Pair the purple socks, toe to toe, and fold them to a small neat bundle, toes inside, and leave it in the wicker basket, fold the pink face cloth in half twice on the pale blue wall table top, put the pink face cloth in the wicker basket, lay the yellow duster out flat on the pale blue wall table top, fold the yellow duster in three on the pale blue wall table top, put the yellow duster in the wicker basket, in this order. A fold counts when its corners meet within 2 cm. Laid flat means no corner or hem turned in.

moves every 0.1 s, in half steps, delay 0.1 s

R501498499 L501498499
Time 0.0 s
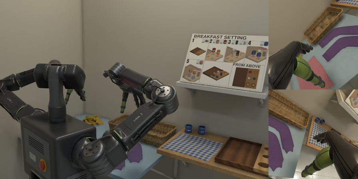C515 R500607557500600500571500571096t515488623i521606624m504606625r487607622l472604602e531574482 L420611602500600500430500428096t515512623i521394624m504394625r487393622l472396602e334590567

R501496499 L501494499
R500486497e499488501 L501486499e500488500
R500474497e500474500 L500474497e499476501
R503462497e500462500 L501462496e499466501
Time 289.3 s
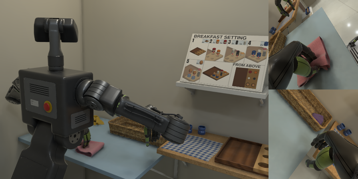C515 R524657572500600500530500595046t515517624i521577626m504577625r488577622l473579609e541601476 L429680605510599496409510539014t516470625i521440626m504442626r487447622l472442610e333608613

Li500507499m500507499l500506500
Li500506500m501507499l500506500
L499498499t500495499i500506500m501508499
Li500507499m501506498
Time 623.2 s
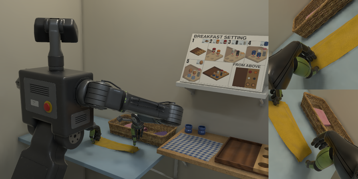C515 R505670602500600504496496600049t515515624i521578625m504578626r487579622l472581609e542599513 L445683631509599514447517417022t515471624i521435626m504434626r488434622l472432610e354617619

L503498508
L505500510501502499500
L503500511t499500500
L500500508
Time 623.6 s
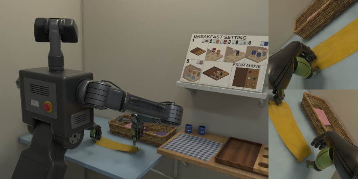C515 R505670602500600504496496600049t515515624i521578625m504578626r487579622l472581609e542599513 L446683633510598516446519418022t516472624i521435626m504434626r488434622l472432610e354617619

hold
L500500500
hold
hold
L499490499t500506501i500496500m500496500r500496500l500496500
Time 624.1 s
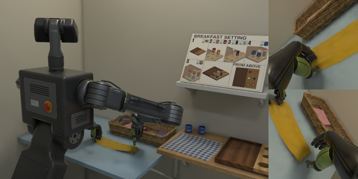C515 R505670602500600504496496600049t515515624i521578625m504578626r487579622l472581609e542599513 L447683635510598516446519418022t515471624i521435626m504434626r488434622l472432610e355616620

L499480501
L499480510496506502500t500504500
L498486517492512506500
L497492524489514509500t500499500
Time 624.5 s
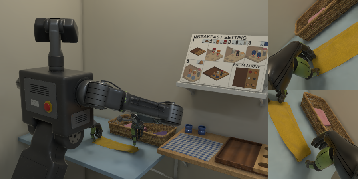C515 R505670602500600504496496600049t515515624i521578625m504578626r487579622l472581609e542599513 L446680636510598514445517419031t515477625i521431626m504431626r488430622l472428610e354614621

L497496527488516510500t500499500
L498496523488514508500
L499494518490512505500
L498496511
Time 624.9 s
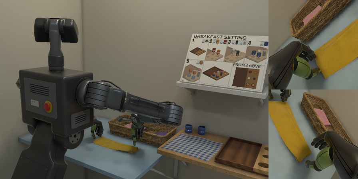C515 R505670602500600504496496600049t515515624i521578625m504578626r487579622l472581609e542599513 L446679642503600504434505425030t515476625i521431626m504430626r488430622l472428610e354607624

L499496504500502500500
hold
L500498497
hold
L500506497500498500500
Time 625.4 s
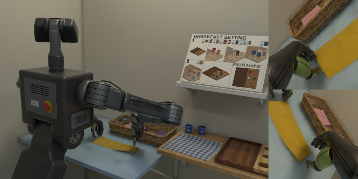C515 R505670602500600504496496600049t515515624i521578625m504578626r487579622l472581609e542599513 L446679643503600503432504426030t515476625i521431626m504430626r488430622l472428610e354607624

L501512499500496500500
L501512499
L501508499501498499500
L499506499
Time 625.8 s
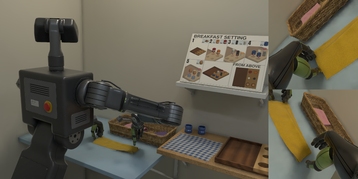C515 R505670602500600504496496600049t515515624i521578625m504578626r487579622l472581609e542599513 L446682643503600503434504425030t515476625i521431626m504430626r488430622l472428610e355609624

L499504499
L500502500
L501502499
L500504497
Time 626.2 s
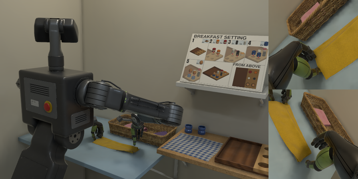C515 R505670602500600504496496600049t515515624i521578625m504578626r487579622l472581609e542599513 L446683643503600503434504425030t515476625i521431626m504430626r488430622l472428610e355609624

L499504499
L499504499
hold
Li501499500
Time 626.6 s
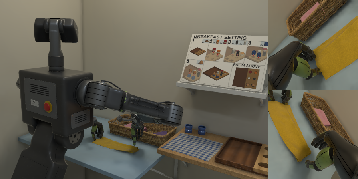C515 R505670602500600504496496600049t515515624i521578625m504578626r487579622l472581609e542599513 L446683643503600503434505425030t515476625i521431626m504430626r488430622l472428610e355610623

Lt501500500
hold
Li500499500
Li500491500m500492500r500492500l500492500
Li499487501m500490500r500488501l503495500
Li500487501m500490500r500488501l503496500
Li500487500m500489500r500488500l502497500
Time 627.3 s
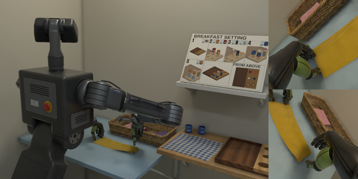C515 R505670602500600504496496600049t515515624i521578625m504578626r487579622l472581609e542599513 L446684643503600503434505425038t515475624i521423626m504422626r488421622l474422610e355610624

Lm500491500
Ll500497500
Ll499497500
Ll499497500
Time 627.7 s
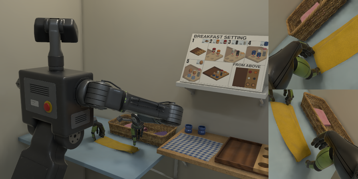C515 R505670602500600504496496600049t515515624i521578625m504578626r487579622l472581609e542599513 L446684643503600503434505425048t515476624i521413625m504412626r488412622l474418610e355610623

Ll499497500
Ll500497500
Ll500497500
Ll499497500
Ll499496499
L497502497500498503500l499496499
L497498494493498507500
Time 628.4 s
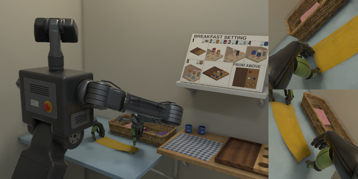C515 R505670602500600504496496600049t515515624i521578625m504578626r487579622l472581609e542599513 L446684643503600503434504425048t515476624i521413625m504412626r488411622l473412610e355610624

L494494492488500510500
L488496486492500509500
L482500481
L481502477
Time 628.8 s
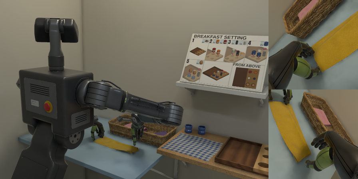C515 R505670602500600504496496600049t515515624i521578625m504578626r487579622l472581609e542599513 L445683641497600498435496424049t515476625i521411625m504412626r488411622l472409609e356608625

L503498503500500500500i500501500
hold
Lt500500499
hold
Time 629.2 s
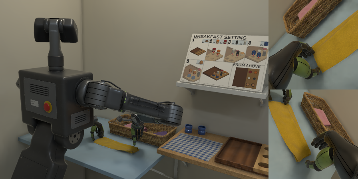C515 R505670602500600504496496600049t515515624i521578625m504578626r487579622l472581609e542599513 L445683641497600498435497424049t515476625i521412625m504412626r488411622l472409609e356609624

hold
L497498497
L491498492
L487500485
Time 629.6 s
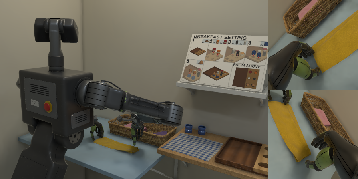C515 R505670602500600504496496600049t515515624i521578625m504578626r487579622l472581609e542599513 L444683640497600498435497424049t515476624i521412625m504412626r488411622l472409609e355609624

L485500484
L488500486
hold
hold
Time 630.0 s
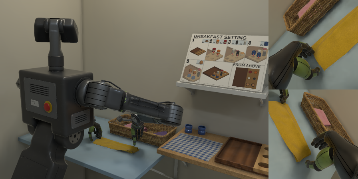C515 R505670602500600504496496600049t515515624i521578625m504578626r487579622l472581609e542599513 L442683638497600498435497424049t515476624i521411625m504412626r488411622l472409609e353609623

R497498500t500501500i500499500m500498500r500499500l500497500 Lt500504501i500502500m500501500l500501500
R486500506503504500500t500505500i500495500m500494500r500495500l500494500 L500492497t500500501i500513500m500512500r500511500l500512500
R474504514504506501500l500493500 L500484497l500512500
R465506517504506501500t500505500i500495500m500494500r500495500l500494500 L501480501t500498500i500512500m500512499r500511500l500511500
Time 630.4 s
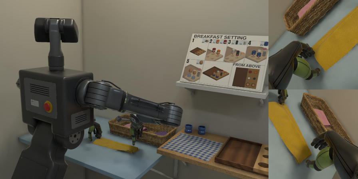C515 R503670603500600505498495600043t515517624i521575625m504575626r487576622l472577609e541600513 L442682638497600498435496424044t515477625i521418625m504419626r488417622l473417609e353608623

R460506517506506500500t500504500i500495500m500496500r500495500 L506480505497502500500t500501499i500501500m500501499r500507500
R448510518508506500500t500504500 L517484511494504503500t500491498i500503500m500502499r500506500l500504500
R438514517510504501500t500501500i500499500 L528488517493506505500t499500500i500505500m500505500r500505499l500504500
R434516519510504501500t500506499i500498500m500498499 L532492518492506506500i500505500m500504500r500504500l500504500
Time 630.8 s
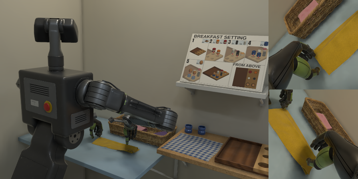C515 R493673608500600510502490599033t515522624i521570625m504570626r487571622l472572609e537607518 L444679640496600495433493426033t515473623i521425625m504425625r488427622l472425609e354607625

R437516518511504499500t499500500i501500500m500499500e465540530 L532494518492506506500t500504501i500504500m500504500
R447512514510504498500t500505499i500497499m500498499 L526494516496506504500t501492499i500504500m500501500r500501500l500501500
R461506507506502500500t500499500i500501500m500501500 L517494511497504503500t502481495i500509498m500503499
R479502502i500501500 L510494504t500498499i500502499m500501500
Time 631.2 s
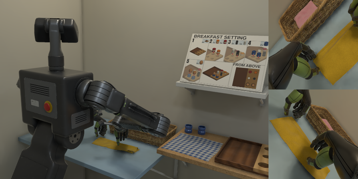C515 R480676613501599517505483598027t515526624i521568625m504568625r487570622l472572609e529617525 L451678644491599490430486430021t516467623i521433625m504430625r488430622l472428609e363605628

Lt499509502i500497501
Lt499513503
hold
R499498499
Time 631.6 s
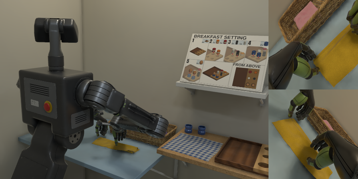C515 R479676613501599517505483598030t515524624i521570625m504570625r487570622l472572609e528617525 L451678644491599490430486430030t515475624i521430626m504430625r488430622l472428609e363605628

R490504502503496500500 L503502497499494501500
R479510505506492500500 L507504498497486503500
R472512507506490500500 L510506498497480503500
R471510508503490500500 L511506497499480501500
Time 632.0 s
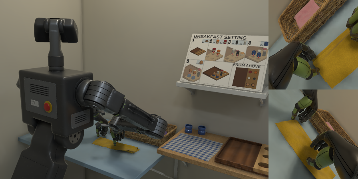C515 R476678614500598519501481598031t515524624i521570625m504570625r487570622l472572609e527619525 L452679644490599488436484425031t515476624i521430626m504430625r488430622l472428609e365606628

R473510508503490500500 L511504497499482501500e523504502
R478510507503492500500 L508502500500484503500
R486504501
hold
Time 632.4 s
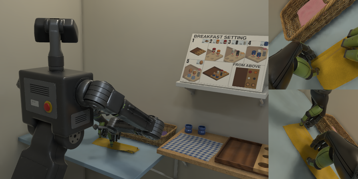C515 R471681617499598521495479598031t515524624i521570625m504570625r487570622l472572609e524621528 L454680644490599486446483418031t515476624i521430626m504430625r488430622l472428609e370608628

R500498497 L500498497500500500500
hold
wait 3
R500496500
hold
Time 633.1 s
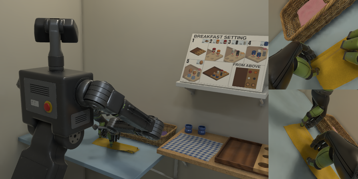C515 R471681616499598521495479598031t515524624i521570625m504570625r487570622l472572609e524621528 L454680644490599486446483418031t515476624i521430626m504430625r488430622l472428609e370608628

R501498499 L499496499
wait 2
R500500497 L500500497
R498504496 L501504499500498500500
R498508496 L501506499
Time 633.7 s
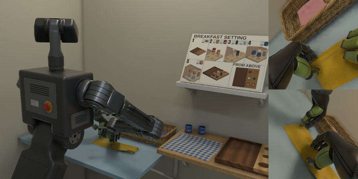C515 R471681617499598521495479598031t515524624i521570625m504570625r487570622l472572609e524621528 L454680644490599486446483418031t515476624i521430626m504430625r488430622l472428609e370608628

R499508499501500501500 L501506499
R500504500 L500504497
R501502499 L500502497
R500502497 L500502497500500500500
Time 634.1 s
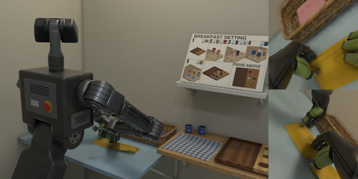C515 R471683617499598521495479598031t515524624i521570625m504570625r487570622l472572609e523622528 L454682644491598485447483417031t515476624i521430626m504430625r488430622l472428609e370609627

R500504497 L500502497
R499504499 L500502497
R500502500 L500502497
L498504496
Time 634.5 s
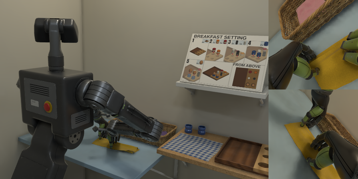C515 R470683617499598521495479598030t515524624i521570625m504570625r487570622l472572609e523623527 L454683644491598485447483417030t515476624i521430626m504430625r488430622l472428609e370609627

Rt500500501
L497504497i500500499
hold
R500504497
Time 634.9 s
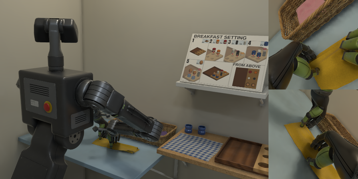C515 R470683617499598521495479598029t515525624i521570625m504570625r487570622l472572609e523623528 L454683643491599486447483417030t515476624i521432625m504430625r488430622l472428609e370609627

Rt500499500
Rt500498500 Li500499501m500500501
R494502489
R486498474497500500500
R478500461t500497501 L497500497i500498501m499500501
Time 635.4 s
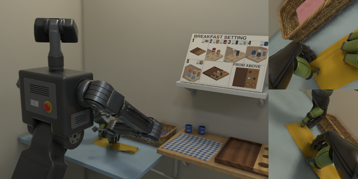C515 R469684615499598521495479598029t515526624i521570625m504570625r487570622l472572609e523623527 L454683644491599486447483417029t515476624i521432625m504431625r488430622l472428609e370609627

R472504456497500500500 L497502497
R470506453
R471506452497500500500 Li500497500m500499500
R471508452496500499500t501495500
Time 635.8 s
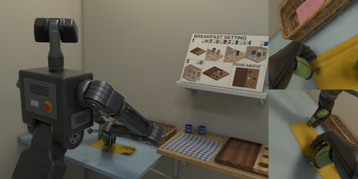C515 R464684606498598519495481598027t514527624i521570625m504570625r487570622l472572609e522626523 L454683643491599486447483417029t515476624i521432625m504432626r488430622l472428609e370609627

R471510452t501494501
R471510449496500499500t502493501 Li501497501
R469508448t502491501 L497504497m500498500
R469510448496500499500t502490502
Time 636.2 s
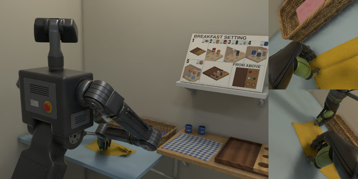C515 R456684595499599517495483598026t514528623i521570625m504570625r487570622l472572609e520631518 L454683643491599486447483417030t515476624i521432625m504431625r488430622l472428609e370609627

R471510449t502490502
R474510452496500502500t502489502
R478510459t502489502 Li500496501
R484510470497500500500t502488502
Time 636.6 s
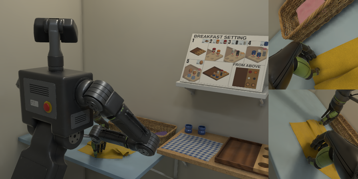C515 R451684587499599515495485599027t515527624i521570625m504570625r487570622l472572609e518633515 L454683643491599486447483417030t515476624i521431625m504430625r488430622l472428609e370609627

hold
R497510492499500499500t502488502
Lm500500501
Lm500501500
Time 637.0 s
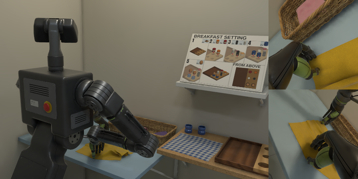C515 R449684585499599514495486599030t515525625i521570625m504570625r487570622l472572609e517635514 L454683643491599486447483417030t515476624i521432625m504430625r488430622l472428609e370609627

Rt502489501
R505500494 Li500495500
R513480495
R524462500500502500500e523478502 L498502496
R538458502503506500500t499504499e531472499 Li500495501
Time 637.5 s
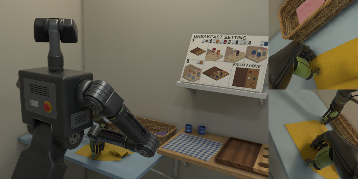C515 R450682584499599513495487599039t517516625i521570625m504570625r487570622l472572609e518634514 L454683643491599486447483417030t515476624i521431625m504431625r488430622l472428609e370609627

R558468502503512500500t498509499
R576480499501520499500
R589486497500524500500
R592488497501524501500t500502500 Li500497501
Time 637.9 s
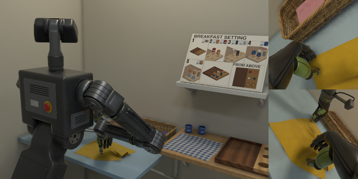C515 R463675585501599514504486599033t515522625i521570625m504570625r487570622l472572609e525628510 L454683643491599485447483417031t515476624i521430625m504431625r488430622l472428609e370609627

R581498498503522500500e528474463
R559516497501518499500t500501500
R535526500501510499500
R514530499 Li501497501
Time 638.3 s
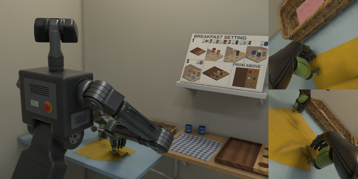C515 R480676584503599515520485597031t515524625i521570625m504570625r487570622l472572609e531623502 L454683643491599486447483417030t515476624i521430625m504431625r488430622l472428609e370609627

R501524499
hold
hold
L499504499
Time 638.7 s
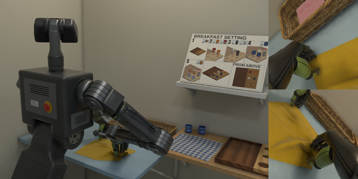C515 R482681584503599515522484596031t515524625i521570625m504570625r487570622l472572609e530625500 L454683643491599486447483417030t515476624i521430626m504431625r488430622l472428609e370609627

Li500497501
hold
R500502500
R499506501500502500500
R499508501
R499508501
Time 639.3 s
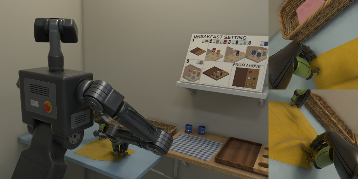C515 R482682584504599515522484596031t515524625i521570625m504570625r487570622l472572609e530625500 L455683643491599486447483417030t515476624i521431626m504431625r488430622l472428609e370609627

R499506501
R500504500
R501504499 Li501496500
R500504497
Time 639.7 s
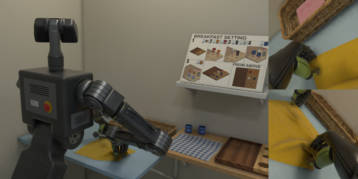C515 R482683585504599515522484596031t515524625i521570625m504570625r487570622l472572609e529626501 L455683643491599486447483417030t515476624i521431626m504431625r488430622l472428609e370609627

R499502499
hold
Li500496501
R501504499
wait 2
R498502496
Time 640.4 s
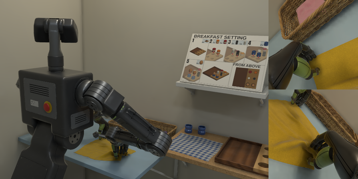C515 R482684585504599515522484596030t515525624i521570625m504570625r487570622l472572609e529626501 L454683643491599486447483417030t515476624i521431625m504431625r488430622l472428609e370609627

R495500485499496499500t501499500 L497502497
R490498472497490500500 L497500497
R487502461499488501500
R484504458500488500500
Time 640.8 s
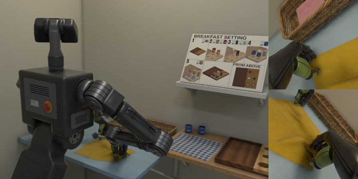C515 R480684580502599514517486598029t516525624i521570625m504570625r487570622l472572609e530625497 L454683643491599485447483417030t515476624i521430625m504431625r488430622l472428609e370609627

R485504457500488500500
R484506458500486500500t499497501 L499502499
R487506464497488500500t499496501 L499504499
R492508471497492500500t499494501 Li500498500
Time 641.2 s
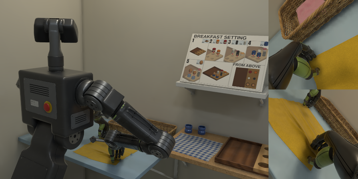C515 R477684572501599514507486599026t515529623i521570625m504570625r487570622l472572609e531623491 L454683643491599486447483417031t515476624i521430626m504431625r488430622l472428609e370609627

R495506482500496500500
R497506492500498500500t500491502
R498506496
Rt500490502
Rt501490502
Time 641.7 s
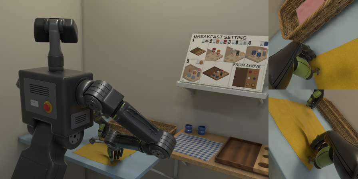C515 R476684570501599514505486599027t514527624i521570625m504570625r487570622l472572609e531623490 L454683643491599486447483417030t515476624i521430625m504431625r488430622l472428609e370609627

Rt501489502
L498500496
Rt501489501 L499484489
Rt501489501 L503466481499502501500i499498501
Rt501489501 L514458472500508500500i500501500
L527462462501516499500i500503500
